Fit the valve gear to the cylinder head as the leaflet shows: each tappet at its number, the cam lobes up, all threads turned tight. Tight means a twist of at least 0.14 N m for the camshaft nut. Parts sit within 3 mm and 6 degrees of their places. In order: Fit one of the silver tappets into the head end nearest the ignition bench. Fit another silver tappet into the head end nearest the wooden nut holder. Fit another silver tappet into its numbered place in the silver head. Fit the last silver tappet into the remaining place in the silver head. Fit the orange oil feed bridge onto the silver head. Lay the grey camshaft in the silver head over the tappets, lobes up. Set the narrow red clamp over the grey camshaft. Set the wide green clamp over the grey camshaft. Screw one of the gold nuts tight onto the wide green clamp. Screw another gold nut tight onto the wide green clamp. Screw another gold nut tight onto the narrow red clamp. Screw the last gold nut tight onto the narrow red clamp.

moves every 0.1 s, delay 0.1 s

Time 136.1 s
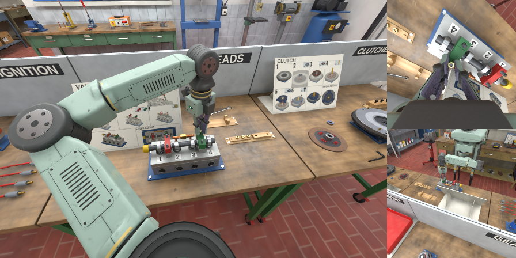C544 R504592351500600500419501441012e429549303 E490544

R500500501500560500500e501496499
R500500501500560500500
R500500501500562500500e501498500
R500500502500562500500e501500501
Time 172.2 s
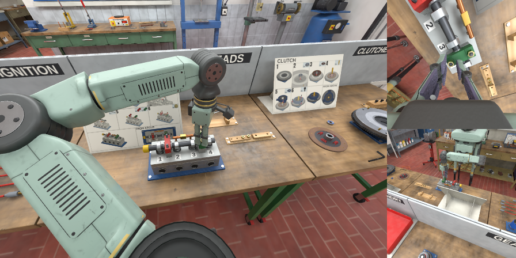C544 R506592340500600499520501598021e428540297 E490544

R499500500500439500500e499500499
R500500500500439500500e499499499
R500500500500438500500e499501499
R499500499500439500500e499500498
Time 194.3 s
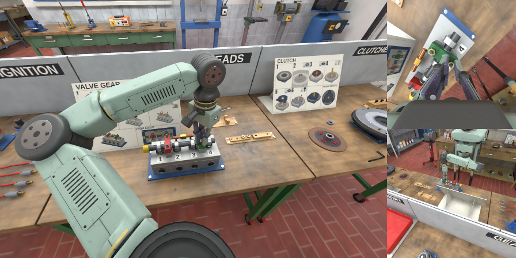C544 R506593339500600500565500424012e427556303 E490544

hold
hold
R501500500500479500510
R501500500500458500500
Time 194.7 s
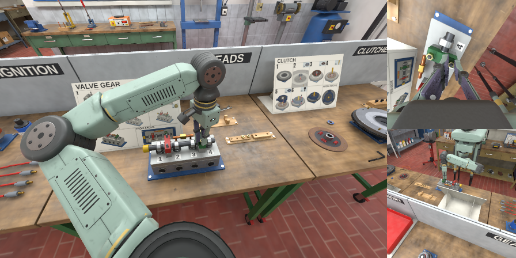C544 R506593339500600500556500417011e427556304 E490544

R500500500500450500500
R499500500500449500500
R500499501500449500500e500475489
R500500501500450500500
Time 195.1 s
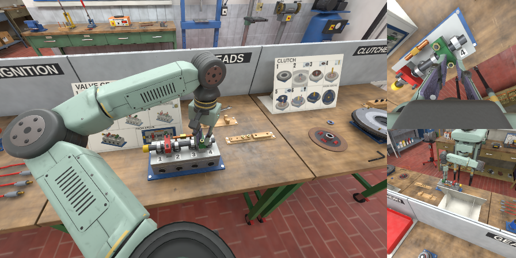C544 R506593339500600500594500465021e427550301 E490544

R500500500500450500500
R499500500500449500500e501487493
R500499500500450500500e501493496
R500500501500452500500e500497498
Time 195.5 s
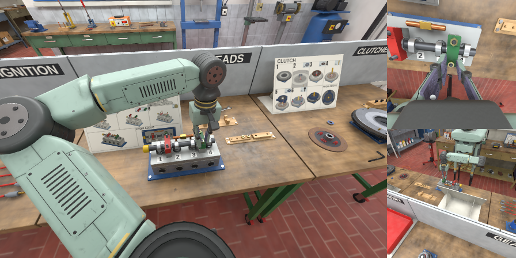C544 R506593340499600499589501546021e428541297 E490544

R500500501500470500500
R499500500500488500500
hold
R500500500
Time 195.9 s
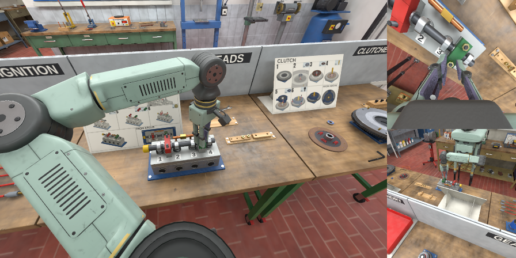C544 R506593340500600499567501574021e428540296 E490544

R500500500500501500479
R500500500500504500500
R500500500500511500500
R501500500500530500500
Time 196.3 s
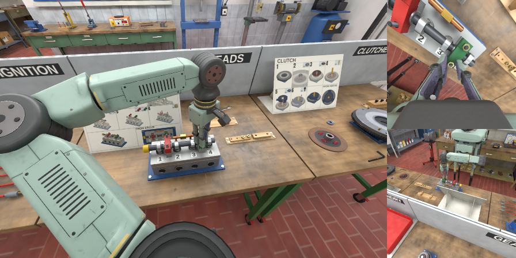C544 R506593340500600499569501572017e428540296 E490544

R501500500500549500500
R500500500500560500500
R500500500500562500500e498513505
R501500500500563500500e499501500
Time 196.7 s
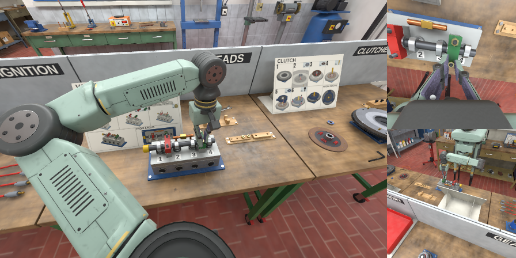C544 R506593340499600500598501520012e427548301 E490544

R500500500500558500500e499498498
R500500501500539500500
hold
R500500500501503500500
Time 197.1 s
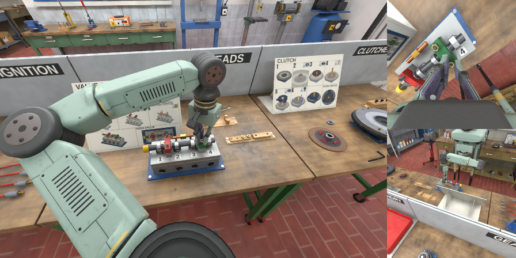C544 R506593339500600500585500447011e427549301 E490544

hold
hold
R500500500500521500500
R500500500500539500500
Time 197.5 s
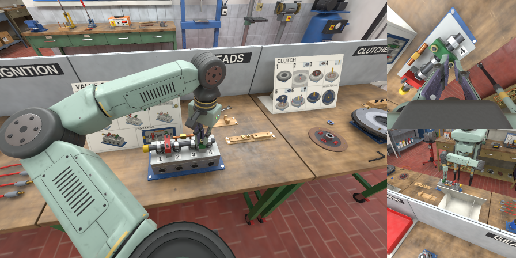C544 R506593339500600501582501443011e427551301 E490544

R500500500500532500500
hold
R500500500500502500500
hold
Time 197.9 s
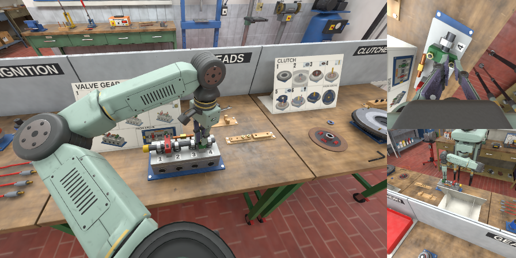C544 R506593339500600501557501418011e427555303 E490544

R500500500500499500514
hold
hold
hold
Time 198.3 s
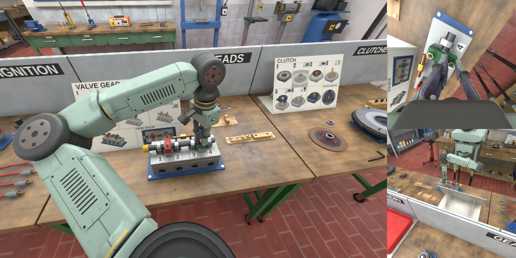C544 R506593339500600501557501418019e427554303 E490544

hold
hold
R500498500
R501489500
R503480502500497500500e505484500
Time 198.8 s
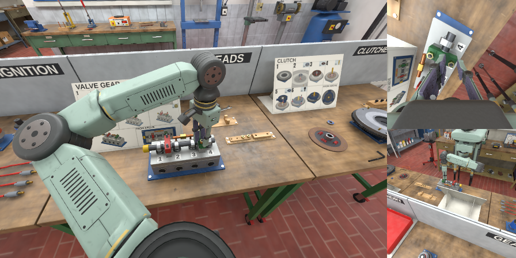C544 R506592339500600501557501418025e427553303 E490544

R515481509500481500500
R528487516500465500500
R537498521500454500500
R539507523500449500500
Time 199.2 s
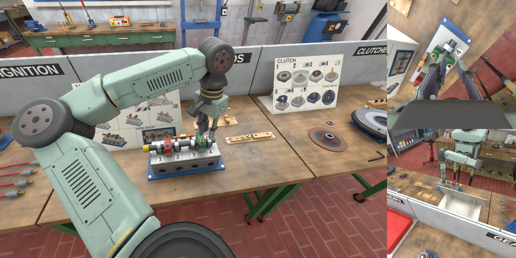C544 R512585343500600500576501435025e433545306 E490544

R538515524500447500500e534488523
R536519524501448499500e531500524
R535522524501448499500e530510526
R535523524501448500500e532513526
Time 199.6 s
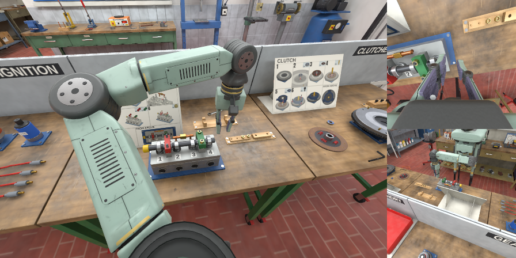C544 R528590353499600499600501505025e447539316 E490544

R536524524501447500500e534507522
R536523524501448499500e535502518
R535523524501448499500
R534523523501449500500
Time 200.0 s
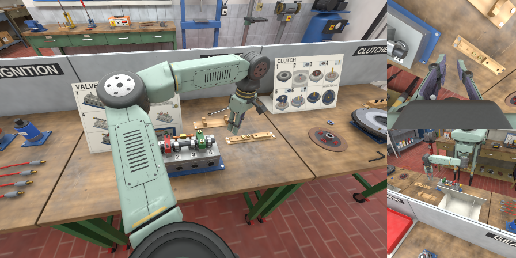C544 R545601364499600499561501579025e466543327 E490544

R531522521501454500500
R526520518501462499500
R515521511501476499500
R506521504501490500500
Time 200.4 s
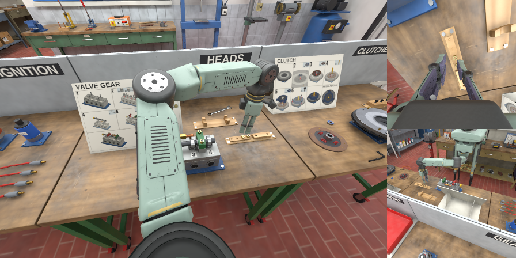C544 R557610373500600499504501600025e478545331 E490544

R501516501501497500500
R500509500
hold
hold
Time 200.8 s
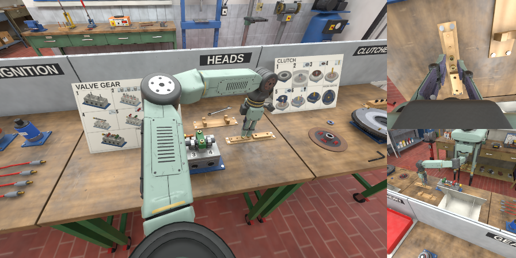C544 R558615373500600500499500600025e478547332 E490544

hold
R500506500
R500512501
R500516501
